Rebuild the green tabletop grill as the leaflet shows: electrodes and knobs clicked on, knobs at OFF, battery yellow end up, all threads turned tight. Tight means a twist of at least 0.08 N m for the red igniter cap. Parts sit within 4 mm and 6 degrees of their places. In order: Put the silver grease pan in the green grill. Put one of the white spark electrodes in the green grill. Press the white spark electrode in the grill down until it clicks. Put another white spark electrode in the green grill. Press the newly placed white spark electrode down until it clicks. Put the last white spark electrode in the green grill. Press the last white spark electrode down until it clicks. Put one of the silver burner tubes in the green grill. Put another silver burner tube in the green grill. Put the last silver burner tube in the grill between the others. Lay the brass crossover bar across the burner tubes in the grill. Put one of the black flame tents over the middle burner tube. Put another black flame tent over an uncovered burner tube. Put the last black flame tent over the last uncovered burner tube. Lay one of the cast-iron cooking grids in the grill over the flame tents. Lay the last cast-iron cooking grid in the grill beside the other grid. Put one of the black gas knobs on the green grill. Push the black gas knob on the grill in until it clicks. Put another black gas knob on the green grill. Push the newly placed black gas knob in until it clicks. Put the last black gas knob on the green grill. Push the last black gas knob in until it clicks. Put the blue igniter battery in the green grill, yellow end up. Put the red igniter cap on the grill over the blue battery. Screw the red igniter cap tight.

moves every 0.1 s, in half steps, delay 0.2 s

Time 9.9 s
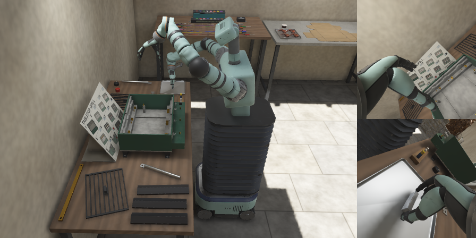C536 R493789751500600500498500400040t513503605i512575605m505537562e557714772 L464668612500600500600500498081t513510603i518411604m503410605e525651551

hold
R502496500t500503500i500497500
Rt500505500i500495500
hold
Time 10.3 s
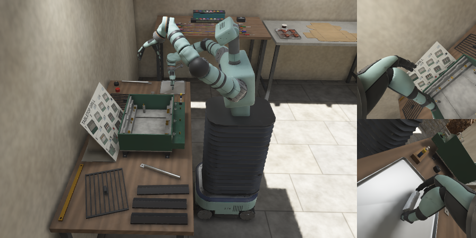C536 R493790751500600500498500400040t513503605i512575605m505537562e556714772 L465667611500600500600500498081t513510603i518411604m503410605e525651551

Rt500504500i500495500
Rt500503500i500495500
Rt500503500i501500500
Rt500499500i500501500
Rt500505500i501494500
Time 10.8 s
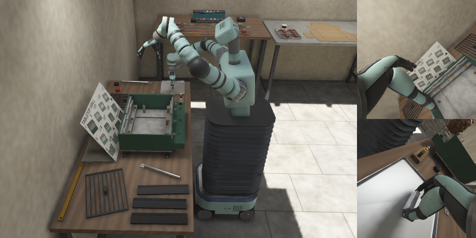C536 R493790751500600500498500400032t513509605i512570605m505537562e556714772 L464668611500600500600500498081t513510603i518411604m503410605e525651551

Rt501511499i501487499m500500497
Rt501517498i502482498
R502492498
R501476496t501518497i501483497m500500497
R501456492
R496440472m500500497
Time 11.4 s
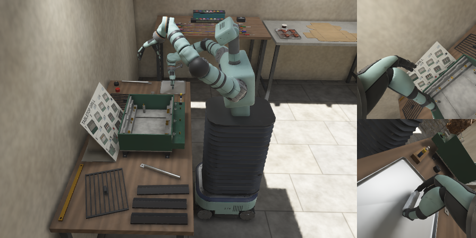C536 R493790751500600500498500400029t513510605i513567606m505537559e557714772 L464668612500600500600500498081t513510603i518411604m503410605e525651551

R490430451m500500497
R485428433500500498500
R482430422
R481436416m500500498e471484492
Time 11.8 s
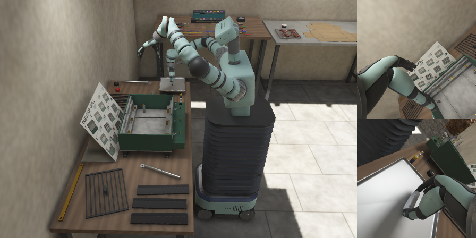C536 R492779745499600501498501400029t513511604i512568605m505537556e557708773 L465667612500600500600500498081t513510603i518411604m503410605e525651551

R481442412
R480444410
R478444408
R480446408
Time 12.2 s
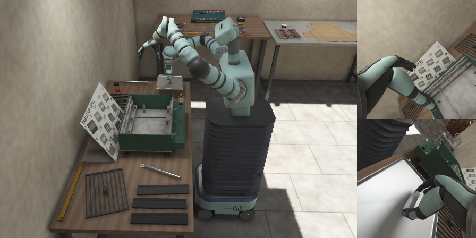C536 R487765728500600501498501400029t513511604i512568605m505537554e552704771 L464668611500600500600500498081t513510603i518411604m503410605e525651552

R480446408
R480448406
R478450406
R478456404e436496458
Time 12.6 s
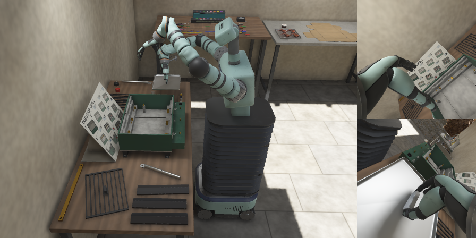C536 R482754708501600501498501400029t513511604i512568605m505537553e543705767 L464667612500600500600500498081t513510603i518411604m503410605e525651552

R479466400e433496450
R477476398
R477486398
R477492396
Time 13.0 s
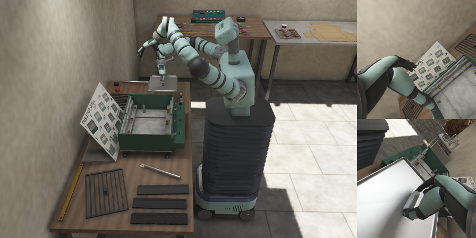C536 R477746687501600501498501400029t513511604i512568605m505537553e529704758 L464667611500600500600500498081t513510603i518411604m503410605e525651552

R477496396
R477498398
R477498398
R477500398
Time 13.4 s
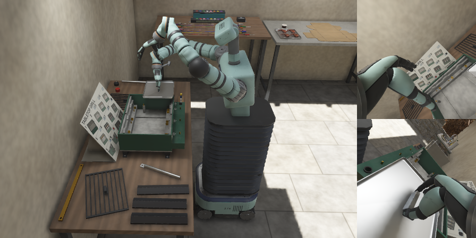C536 R471745664501600501498501400029t513511604i512568605m505537553e515706743 L464668611500600500600500498081t513510603i518411604m503410605e525651552

R477504398
R477514400t500517497i502482497m500501499
R477524402
R478532404e483516399
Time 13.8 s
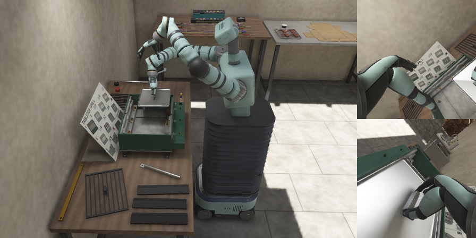C536 R466745641501600501498501400029t513511604i512568605m505537553e505707724 L464668611500600500600500498081t513510603i518411604m503410605e525651551

R478538410e491518400
R483542428e499524413
R487548447
R495546474
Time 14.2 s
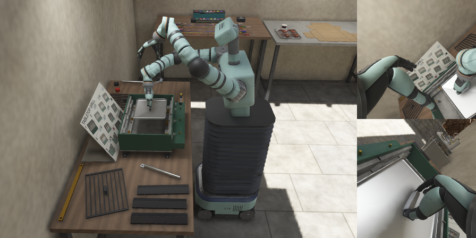C536 R460753620501600501498501400029t512511604i513568605m505538552e501710702 L464668611500600500600500498081t513510603i518411604m503410605e525651552

R499540496
R502522504
hold
R502498504
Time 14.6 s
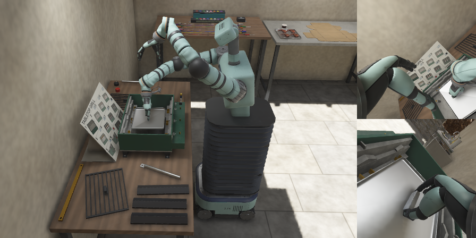C536 R459763612501600501498501400029t512511604i513568605m505538552e502715692 L464668611500600500600500498081t513510603i518411604m503410605e525651552

hold
hold
hold
R502494504
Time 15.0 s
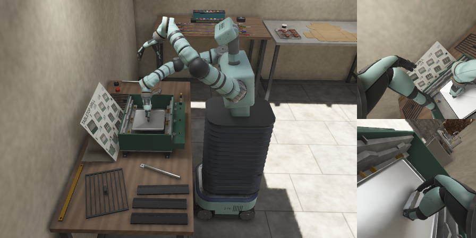C536 R458764613500600501498501400029t512511604i513568605m505538552e502716693 L464668611500600500600500498081t513510603i518411604m503410605e525651551

R503494506
hold
R504496503
hold
hold
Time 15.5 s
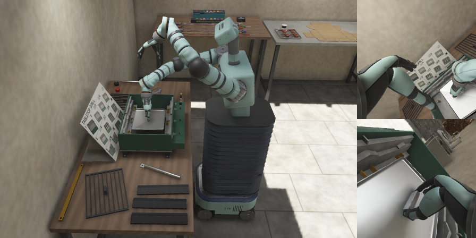C536 R458764613500600501498501400029t512511604i513568605m505538552e502716693 L464668611500600500600500498081t513510603i518411604m503410605e525651551

R504516501498500502500
R504536501499502504500
R504546501
R504548501t502517498
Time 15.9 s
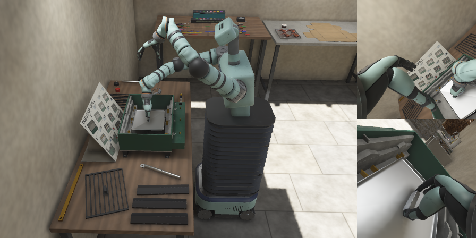C536 R459766613500600500498500400029t512511604i513568605m505538552e502717693 L464668611500600500600500498081t513510603i518411604m503410605e525651551

R502536502
R502522502
R502516502
R502512502
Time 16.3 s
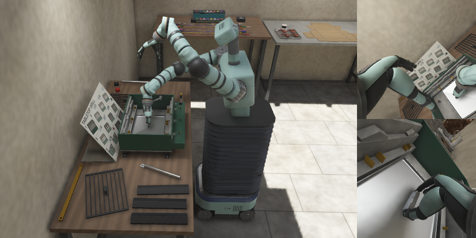C536 R459776613499600500497500400030t513511604i513568605m505538552e504723692 L464668611500600500600500498081t513510603i518411604m503410605e525651552

R504504501
hold
hold
hold
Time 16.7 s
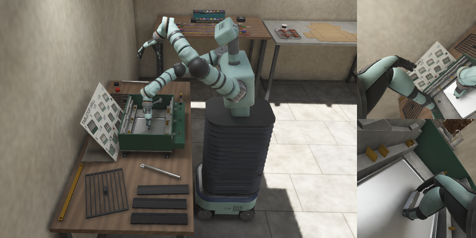C536 R459780613499600500497500400030t513510605i513567605m505538552e505725691 L464668611500600500600500498081t513510603i518411604m503410605e525651551

R502498502t501509499i501491499
Rt499500500i500499500
R502496502t500499500i500501500
R502492502t500498500i500502500
R502476502t500498500i500502500
R505458505t500498500i500503500
R517450520498494502500t500495500i500505500m500499504e490474534
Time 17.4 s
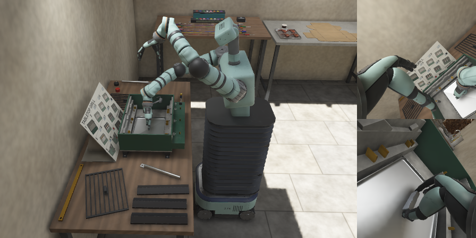C536 R459779613499600500497500400033t513508605i513570605m505538552e505725691 L464668611500600500600500498081t513510603i518411604m503410605e525651552

R529452539499484506500m500498506
R540452559499476510500t500497500m500499507
R550450576499470510500m500500505
R557450583499468510500m500500504
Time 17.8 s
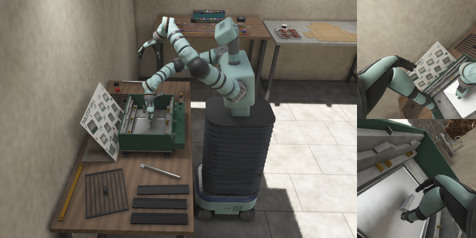C536 R462769618495600499504499400039t513504605i513574605m505536557e503720699 L464668611500600500600500498081t513510603i518411604m503410605e525651551

R557450585498466512500
R557450583498466512500m500500502
R557450583497466510500
R557452583495466509500
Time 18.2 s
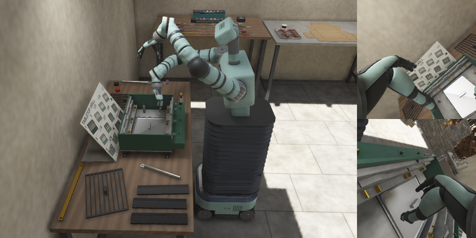C536 R474759636485599495528499404040t513503605i513575605m505536562e505717721 L464668611500600500600500498081t513510603i518411604m503410605e525651551

R557456585495466509500
R555462584495466509500
R552470578495468509500
R542478563495474507500
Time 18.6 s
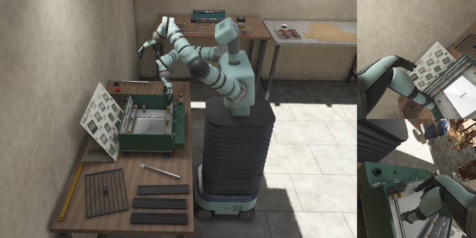C536 R485749654479597487551500414040t513503605i513575605m505536562e513714740 L464668611500600500600500498081t513510603i518411604m503410605e525651551

R530486543497482504500
R517492522498490502500
R505496505500496500500e503492506
R502498500 L502498498
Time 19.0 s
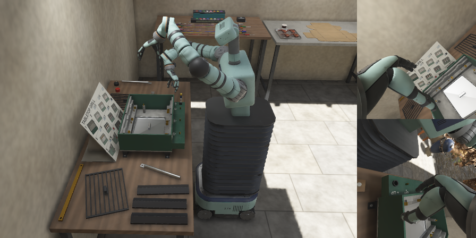C536 R493745666476595480564500423040t513503605i513575605m505536562e523712752 L465667611500600500600500498081t513510603i518411604m503410605e525651551

hold
R504500501500498500500t500502500i500498500
R512518513498494500500t500508500i500492500
R520538528498490502500t500511500i500488500
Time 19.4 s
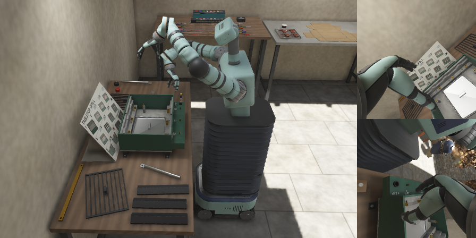C536 R493745666477595480565500424040t513503605i513575605m505536562e523711753 L464668611500600500600500498081t513510603i518411604m503410605e525651552

R527556541497484504500t500511500i500488500
R532568548495480505500t500509500i500489500
R537574552495478505500t500509500i500495500
R537574554495478507500t500501500i500499500
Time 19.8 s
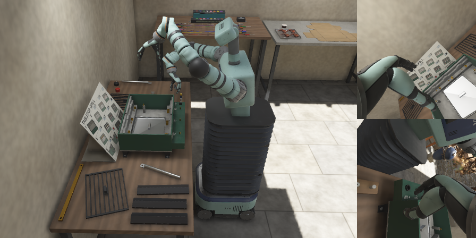C536 R498755673477594475572499431023t513514605i513563605m505536562e528715757 L464668611500600500600500498081t513510603i518411604m503410605e525651552

R535572552495480507500t500503499i500493499m500500499
R532566546497482504500t500501500i500497500m499500500
R525550535496484502500t500503499i500497499
R517532522498490502500t500509498i501493498m500500499
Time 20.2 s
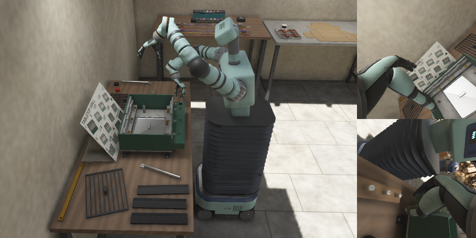C536 R505772684477592467582500443015t513519604i513557605m505536562e540723763 L464668611500600500600500498081t513510603i518411604m503410605e525651552

R509514511500496500500t499500500i500501500m500500501
R504502501500498500500t500504499i500496499m501500500
Rt501508498i501492498m500500498
Rt500500501i500501500m500501500
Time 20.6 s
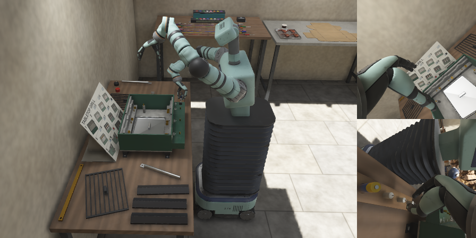C536 R508778689479591464586499448008t513524603i513552604m505536562e546726765 L464668611500600500600500498081t513510603i518411604m503410605e525651552

Rt499497501i499506501m500500501
Rt499494502i499508502
hold
R501498496
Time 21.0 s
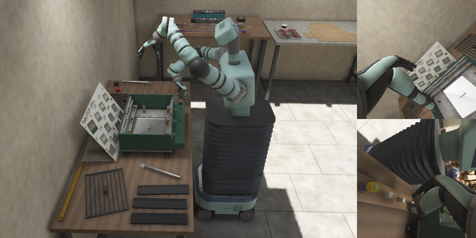C536 R508778688479591464586500449009t513524604i513554604m505537562e546726765 L464668611500600500600500498081t513510603i518411604m503410605e525651552

hold
hold
hold
R502512500
R502526502
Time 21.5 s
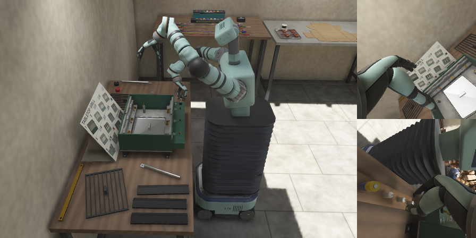C536 R508778688479591464586500449012t512522605i513556605m505536562e545727765 L464668611500600500600500498081t513510603i518411604m503410605e525651552

R504530501
R504528499
R502516500
R502504500502502502500
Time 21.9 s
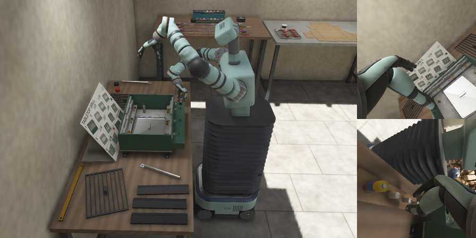C536 R508783688479591464586500449012t512521605i513556605m505536562e546729764 L464668611500600500600500498081t513510603i518411604m503410605e525651552

hold
R502496500500500500500
R502496500
hold
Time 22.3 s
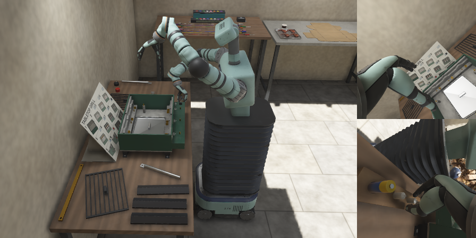C536 R508786688478591464585500448012t512521605i513556605m505536562e546731764 L464668611500600500600500498081t513510603i518411604m503410605e525651552

Rt501504500i500498500
Rt500506500i500495500
Rt500506500
Rt500505500i500495500
Rt500505500i500495500
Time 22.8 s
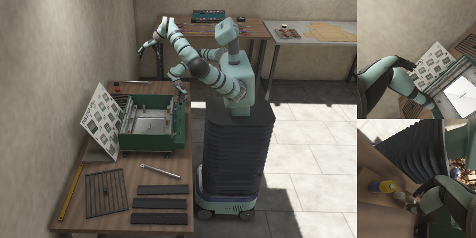C536 R508786688478591464586500448009t513524605i513555605m505536562e546731764 L464668611500600500600500498081t513510603i518411604m503410605e525651552

Rt500505500i500495500
Rt500502499i500498499
Rt501506498i501494498m500500499
Rt501511496i502489496m500500497
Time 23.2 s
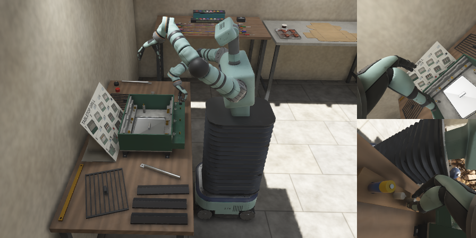C536 R508786688478591464586500448002t513529605i513550606m505536562e546731764 L464668611500600500600500498081t513510603i518411604m503410605e525651552

Rt501514495i502487495
R502494498m500500497
R502476498i502487495m500500497
R500458498t502514495
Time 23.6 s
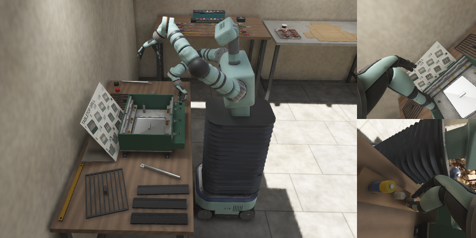C536 R508786689478591464586500448000t513530604i513549605m505537560e546731764 L464668611500600500600500498081t513510603i518411604m503410605e525651552

R489450493500506500500m500500497
R472448485500512500500
R452444474500520500500
R437440466500526500500m500500498
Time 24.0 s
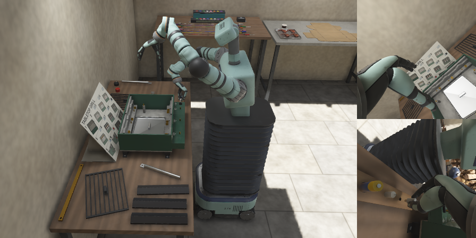C536 R507779688478591465585500447000t512530604i513549605m506537557e545727765 L464668611500600500600500498081t513510603i518411604m503410605e525651552

R431436465500528500500
R429434463500530500500
R429434463498530502500m500501498
R429436463498530502500
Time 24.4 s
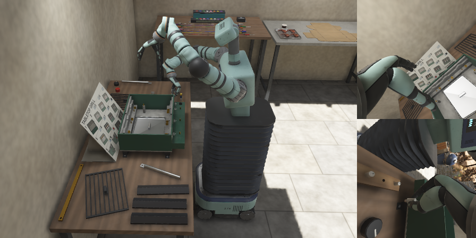C536 R494766682472591470574500432000t512530604i513549605m506537555e537723761 L464668611500600500600500498081t513510603i518411604m503410605e525651552

R429440463500532502500
R426444461500532502500
R420452460500534502500e450474456
R416462458500536502500e451476450
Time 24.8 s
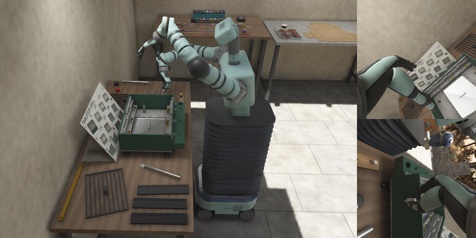C536 R477753674466591477556500417001t512530604i513549605m506538553e526718754 L464668611500600500600500498081t513510603i518411604m503410605e525651552

R412474455498536502500e452486444
R412488455498536502500
R414506457500538502500
R416516458501536504500
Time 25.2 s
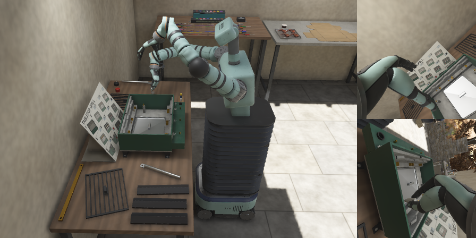C536 R458745665461591486533500406001t512530604i513549605m506538553e516713743 L464667611500600500600500498081t513510603i518411604m503410605e525651552

R425526463501532504500
R437536468500528502500
R459550479500518502500
R479564491502510502500
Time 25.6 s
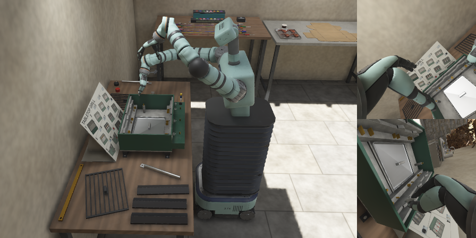C536 R440748656459591497508500400001t512530604i513549605m506538553e508714729 L464668611500600500600500498081t513510603i518411604m503410605e525651552

R492560497
R500544500500502502500
R504522501
hold
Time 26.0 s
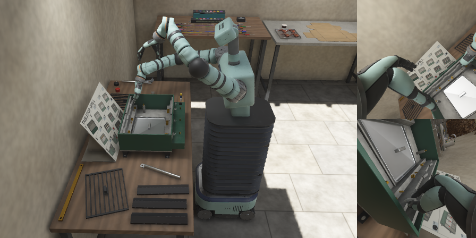C536 R433760653459591501498500400001t512530604i513549605m506538553e506719722 L464668611500600500600500498081t513510603i518411604m503410605e525651552

R502498502500500502500
hold
hold
R504502501496500499500t503513495
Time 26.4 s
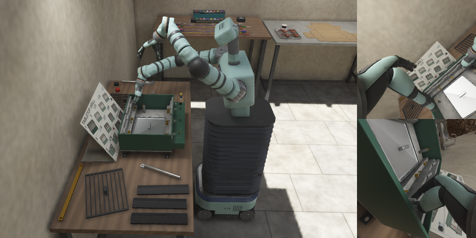C536 R433764653458591501498500400001t512530604i513549605m506538553e506721722 L464668611500600500600500498081t513510603i518411604m503410605e525651552

R504506503494500499500
R504510503
R504514501498500500500
R502514500
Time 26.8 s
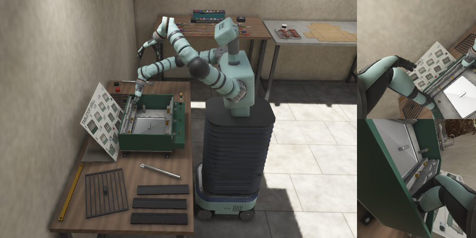C536 R433765653458591499498498400001t513530604i513549605m506538553e507723722 L464668611500600500600500498081t513510603i518411604m503410605e525651552

R502512500
hold
hold
hold
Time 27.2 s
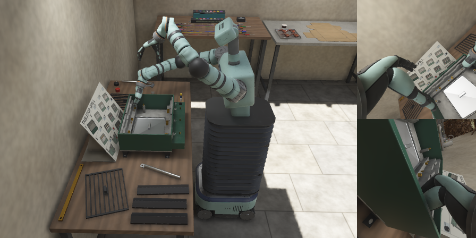C536 R433768654459591498498497400001t513530604i513549605m506538553e507725722 L464668611500600500600500498081t513510603i518411604m503410605e525651552

hold
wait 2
R504500501
hold
hold
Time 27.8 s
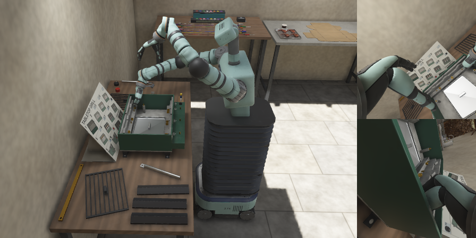C536 R433769654458591498498497400001t513530604i513549605m506538553e507725722 L464668611500600500600500498081t513510603i518411604m503410605e525651552

hold
Rt501507498i501493498
R502498502t501500500i500499500
Rt500499500i500501500
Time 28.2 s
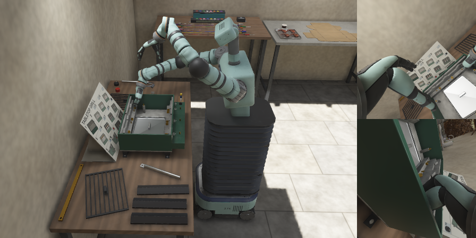C536 R433769654458591498498497400001t513530604i513549605m506538553e508725722 L464668611500600500600500498081t513510603i518411604m503410605e525651552

Rt500498500i500501500
R502496500t500498500i500502500
R502492500t500497500i500502500
R502486500t500495500i499506500m500499503
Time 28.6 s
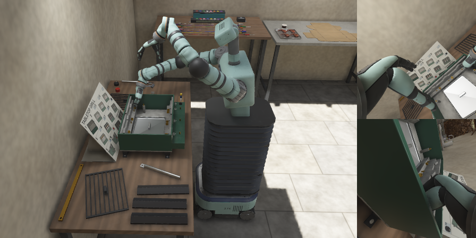C536 R433769654458591498498497400003t513528604i513551606m506538553e508725722 L464668611500600500600500498081t513510603i518411604m503410605e525651552

R502478502i499505500m500498504
R504474501500506500500t500496500i500503500m500499506
R504472503500520500500m500500505e497474510
R509480509500550500500t500496500e499466520
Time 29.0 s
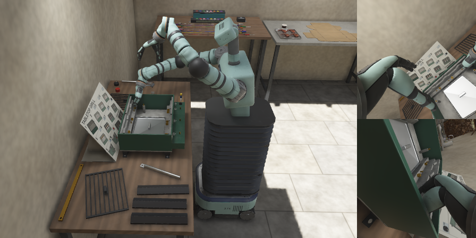C536 R433767654459591498498497400008t513525604i513556606m506537555e507724722 L464668611500600500600500498081t513510603i518411604m503410605e525651552

R514490512500576500500m500501503e500472518
R513496510498570500500
R507496507496552501500
R502498504498528500500t501500501m499500501
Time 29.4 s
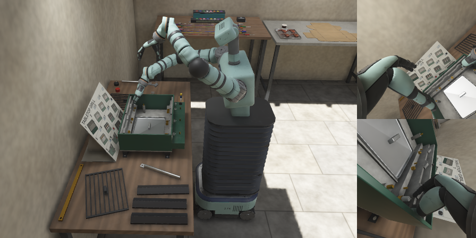C536 R435763655461591513464498407012t512522604i513556606m506537560e507718726 L464668611500600500600500498081t513510603i518411604m503410605e525651551

hold
R504496499500502500500t500501500
hold
hold
